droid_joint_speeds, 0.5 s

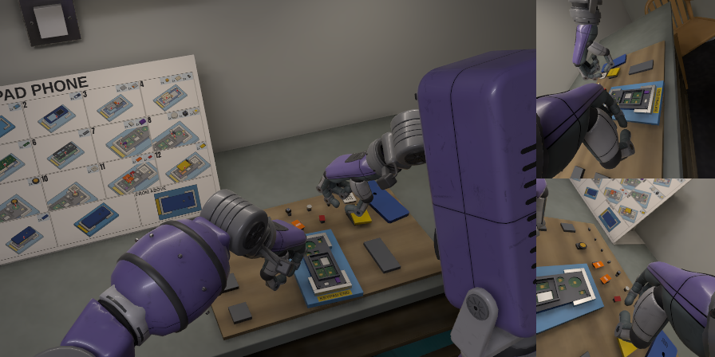R joints 143 41 -94 110 78 -64 45, 556 -53 48, -1 0 -100, 87 50 -1, 4, tips 18 32 106, 18 59 107, 6 43 74, -10 40 66. L joints 146 63 -95 127 101 -58 5, 450 117 47, -1 2 -100, -50 87 2, 0, tips 18 -37 106, 19 -58 108, 7 -44 74, -10 -40 66. Torso joints 238. Base. Camera -103 397 761, 71 -32 -63, -41 -91 0

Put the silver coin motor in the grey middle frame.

[-0.17, -0.28, 0.01, -0.59, 0.13, 0.20, -0.53, 0.96, -0.002, 0.001, 0.001, -0.002, 0.007, 0.001, 0.000, 0.000, 0.000, 0.000, 0.000, 0.000, 0.04, 0.30, -0.04, 0.13, -0.44, -0.14, 0.72, 1.00, 0.000, 0.000, 0.000, 0.000, 0.000, 0.000, 0.000, 0.000, 0.000, 0.000, 0.000, 0.000, 0.002, 0.000, 0.000, 0.000]
